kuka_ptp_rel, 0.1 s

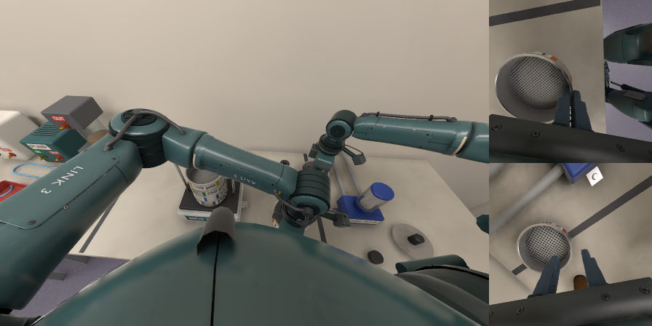R joints 82 63 -101 107 81 -74 -11, 424 -303 82, 1 0 -100, -84 55 -1, 36. L joints 82 -13 -103 101 -99 81 -8, 232 -135 101, 0 0 -100, -83 55 0, 4. Torso joints 428. Base. Head -7 50. Camera 106 -9 552, 64 -8 -77, -12 -99 0

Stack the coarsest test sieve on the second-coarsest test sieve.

L: PTP_REL {A1 1.64, A2 2.58, A3 2.05, A4 3.28, A5 2.16, A6 1.51, A7 0.27}
L: GRIP(0.2)
